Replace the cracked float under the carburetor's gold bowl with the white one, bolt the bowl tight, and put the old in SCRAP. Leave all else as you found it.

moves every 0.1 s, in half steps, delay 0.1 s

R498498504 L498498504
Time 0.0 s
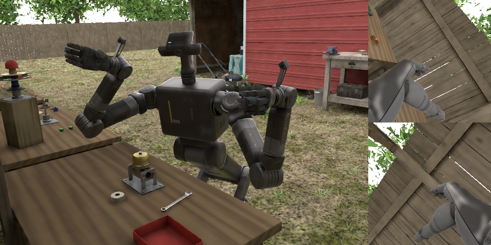C516 R423521528515484402405469491096t515488623i521606624m504606625r487607622l472604602e396600593 L537550482403484484484499599096t515512623i521394624m504394625r487393622l472396602e571635527

Rm500498500
Ri498500500m500481499r500489501l500498501
Ri496500500m500456485r500458494l502476507 L500496502
Ri495500500m502446462r502437467l506446496
Rm502461457r503451448l507440468
Ri498500500m502484470l505463455
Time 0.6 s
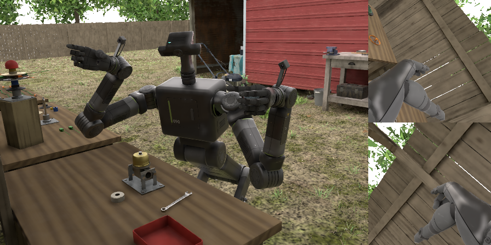C516 R422521528515484402405469490075t515488623i517605624m505552598r489549601l476561605e396600593 L537550482403484484484499599096t515512623i521394624m504394625r487393622l472396602e571635527

Rl501490466
Rm500499494l500500486
Ri500499500m500500496r500501495l500501494
R505514512510500501500t500506501i500494501m500500497
R514540523526498500500t500511501i500489501
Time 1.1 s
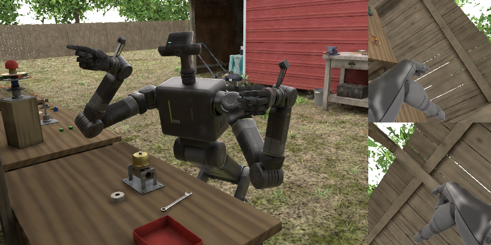C516 R422521528515484402405469490071t515488623i515604624m506544575r490540568l479538561e396600593 L537550482403484484484499599096t515512623i521394624m504394625r487393622l472396602e571635527

R523566536544496501500t500512501i500486498
R527584542556496502500t500511499i500486492e488476507
R530592546562496503500t500511493i500486484e490470505
R530594546564496503500t500513485i500489486e485458509
R533594544564494503500t500510484i501490491e457420543
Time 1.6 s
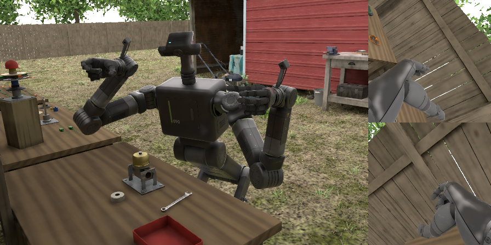C516 R428537535517517403406474479042t515506623i515582616m506544574r490540566l479539560e394597595 L537550482403484484484499599096t515512623i521394624m504394625r487393622l472396602e571635527

R531594542564496503500t501508489i502490497e440386575
R525596544564496503500t501511496i501490500e446378586
R525596544564496501500t501510498i500495500e471396566
R527592540562496501500t501510499i500495500e489420541
R527586536558496502500t501507500e503440518
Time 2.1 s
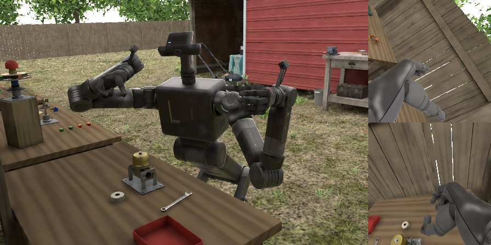C516 R436565546519567428407488464016t517525606i517567608m506544574r490540566l479539560e384575608 L537549482403484484484499599096t515512623i521394624m504394625r487393622l472396602e571635527

R522570530548496500500t500497500i501496499e505458510
R518556523538496501500t500502498i502490496m500500498r500500498l500501498e505464508
R511534515524498500500t500501500i500499500m501500500r500499500l501500500e504476504
R505516510m500500501r500500501e504486502
Rt501502500i500500501m500500501r499500500l501500500
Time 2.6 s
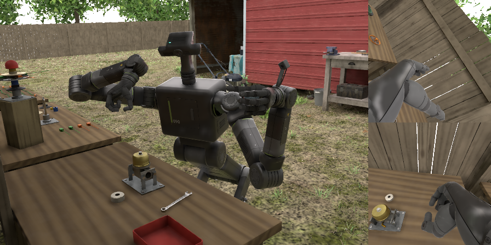C516 R440580552520586453408500460008t517529606i518560606m507544574r490540566l479539559e385565612 L537550482403484484484499599096t515512623i521394624m504394625r487393622l472396602e571635527

Rt500501500i499502501r500501500l500501500
hold
hold
Ri500501500l500499500
R500496506r500499500
hold
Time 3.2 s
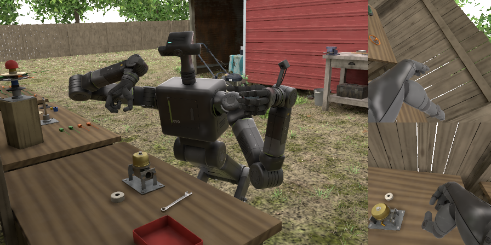C516 R440580552520586454408500460008t517530606i518564608m506544574r490541566l479539559e385564612 L537550482403484484484499599096t515512623i521394624m504394625r487393622l472396602e571635527

hold
hold
B500501499
B502507496
B505519489
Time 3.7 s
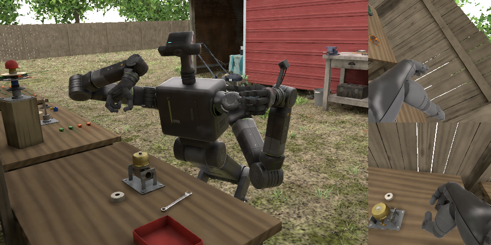C516 R440580553520586454408500460008t517530606i518564608m506544574r490540566l479539559e385564612 L537550482403484484484499599096t515512623i521394624m504394625r487393622l472396602e571635527

R502498500 B509532482
B513543475
B515551471
B517558467
B518560466
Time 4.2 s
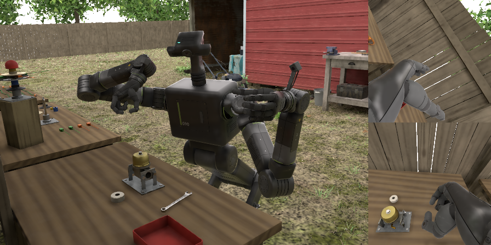C516 R448580543516586452405500468008t517530606i518564608m506544574r490540566l479539559e396564607 L539550465402484492492499600096t515512623i521394624m504394625r487393622l472396602e575635509

B518560466
B517556467
B515550471
B512541476
B509530482
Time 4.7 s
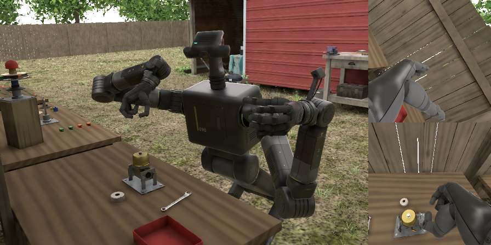C516 R458580529511586451402500478008t517530606i518564608m506544574r490540566l479539559e414564598 L540550441401484502503499600096t515512623i521394624m504394625r487393622l472396602e581635479

B505518489
hold
hold
R500498506500500500500
hold
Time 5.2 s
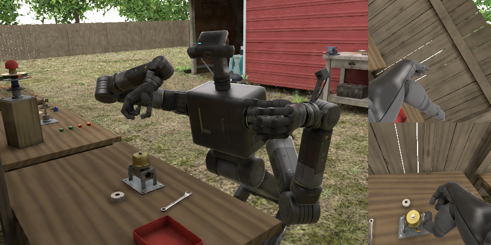C516 R460580525509586450402500482008t517530606i518564608m506544574r490540566l479539559e419564595 L538549435401484506506499600096t515512623i521394624m504394625r487393622l472396602e581635470

hold
R502498498
hold
hold
R502506498508512501500e513468485
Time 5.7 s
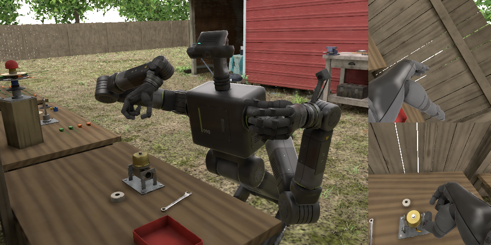C516 R460580525509587451402500482008t517530606i518564608m506544574r490540566l479539559e419564594 L539550434401484506506499600096t515512623i521394624m504394625r487393622l472396602e581635470

R505516490520528500500e532428471
R510530477536552499500e564382447
R512540469548572496500e592370423
R511550463554584492500e609390403
R507554461551588488500e608428397
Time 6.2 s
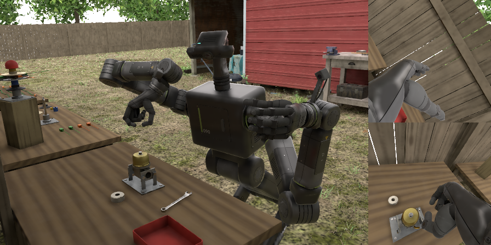C516 R461587521497596473402501518008t517530606i518564608m506544574r490540566l479539559e429546585 L539550434401484506506499600096t515512623i521394624m504394625r487393622l472396602e581635470

R505556465541588483500e599454410
R504552470527584484500e588470425
R502538478513568489500e570478448
R503528486504548496500e549488464
R502512496500524500500e525496482
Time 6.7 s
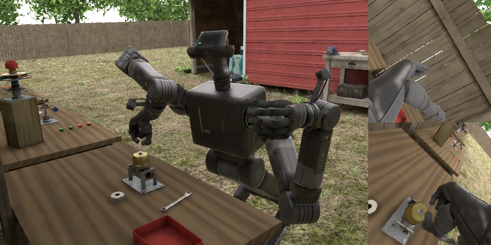C516 R462599514500600500433499574008t517530606i518564608m506544574r490540566l479539559e452534566 L539550434401484506506499600096t515512623i521394624m504394625r487393622l472396602e581635470

R500504502500510500500e510500493
hold
hold
hold
R500514500498498500500e508496495
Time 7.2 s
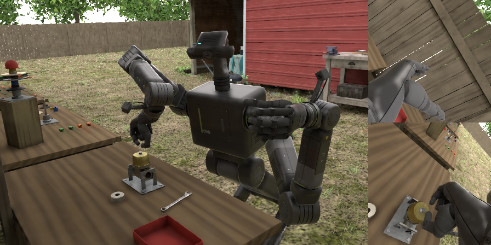C516 R462600513500600500439499579008t517530606i518564608m506544574r490540566l479539559e455533564 L539550434401484506506499600096t515512623i521394624m504394625r487393622l472396602e581635470

R500528496e515496491
R500532496e513500489
R500526500500500498500e505506492
R498522502
R498520504
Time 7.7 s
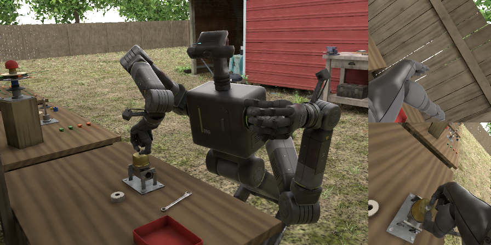C516 R462606512500600500438500579008t517530606i518564608m506544574r490540566l479539559e457533562 L539550434401484506506499600096t515512623i521394624m504394625r487393622l472396602e581635470

hold
R500508502
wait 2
R500500502i499501502
R500494502t500502501i500499502
R500492502t500504500i500496501
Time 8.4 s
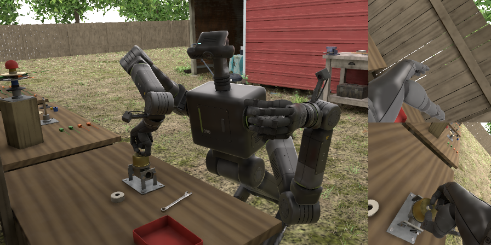C516 R462607512500600500438500579008t517531606i518563607m506544574r490540566l479539559e456534562 L539550434401484506506499600096t515512623i521394624m504394625r487393622l472396602e581635470

Rt500504500
Rt500503500i501495500
Rt500502500i500500499
Rt500502500i500500499
R502498502t500502500 L500498502
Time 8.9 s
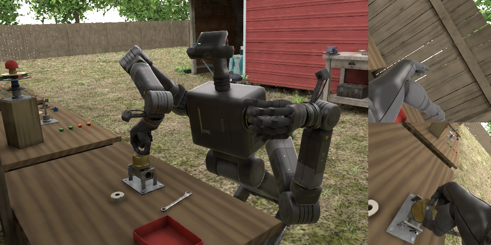C516 R462606512500600500438500579002t517535606i518561609m506543574r490540566l479539559e456534562 L539550434401484506506499600096t515512623i521394624m504394625r487393622l472396602e581635470

Rt500502500
Rt500502500
Rt500502500
hold
Rt500497500
Rt501502497i501494497m500500499r500501499l500501499
Rt501509494i502489494m500500497r500500497l501501498
Rt502513492i503486492m500500497l501500497
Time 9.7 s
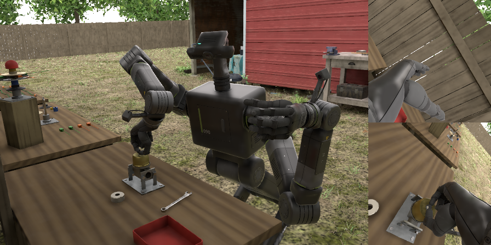C516 R462606512500600500438500579000t518537606i518560607m506544574r490540566l479539559e456534562 L539550434401484506506499600096t515512623i521394624m504394625r487393622l472396602e581635470

Rm500500497r500500497l501500497
R500498502498492500500t501512493m500500497r500500497
R498498502498458500500i501486492m500500497r500500497l500500498
R496498502498418500500t501512493m500500497r500500497l500500498
R496498502500390500500m500500497r500500497l500500498e475478546
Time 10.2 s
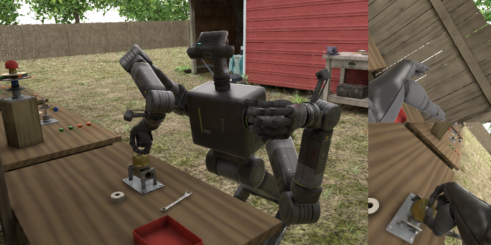C516 R462606512500600499432501573000t518539605i520559607m506544569r491540561l479539555e456533564 L539550434401484506506499600096t515512623i521394624m504394625r487393622l472396602e581635470

R496498502500382500500
R496498502500382500500m500500497r499501498l500501498
R496498500500384500500e443500573
R496498498500382500500
R496498498500384500500m500501498r500501499l500501499
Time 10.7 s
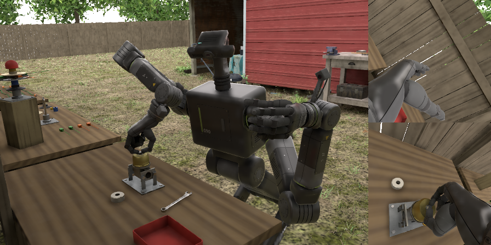C516 R462606513501600500401501489000t518539605i518559608m506544564r490541558l479540552e446530578 L539550434401484506506499600096t515512623i521394624m504394625r487393622l472396602e581635470

R498500496500382500500e425540590
R498500496500384500500
R500500496500384500500r500501499
R500500496500388498500e441568571
R502500496500394498500
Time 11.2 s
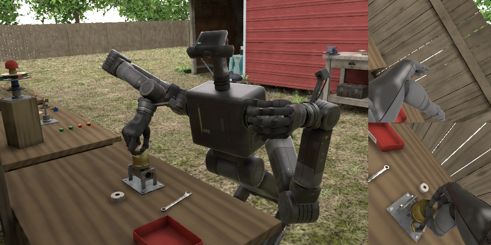C516 R461606513500600501451501413000t517538605i518559608m506545562r490542557l478541551e429540598 L538549434401484506506499600096t515512623i521394624m504394625r487393622l472396602e581635470

R502500496500402498500
R504498494500404498500e460586507
R504498494500402498500e459616483 Le500500500
R504500496500398498500e467618464
R504500498500392498500
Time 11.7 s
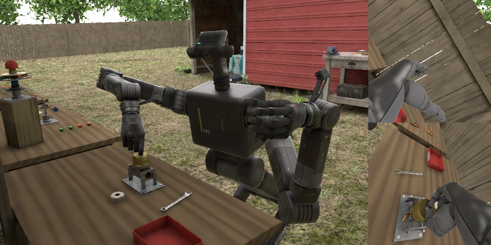C516 R461606512499600501531501405000t517537606i519557607m506545562r490542556l478541551e419558604 L538549434401484506506499600096t515512623i521394624m504394625r487393622l472396602e581635470

R506500498502386498500t502515491i502489493r500501500l500501500
R506500498502384498500
R506500498502382498500
R506500500502382498500e532516399
R506500500502380498500e544494392
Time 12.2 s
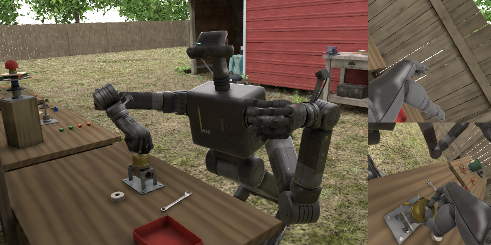C516 R461606511498600500594501466000t518537606i518557607m506545562r490543556l478542551e419574589 L538550434401484506506499600096t515512623i521394624m504394625r487393622l472396602e582635470

R506500502502380500500
R506500502502382500500e555488404
R506500502504384500500e560462417
R506500502504386500500e567418433
R506500504502386500500e574386450
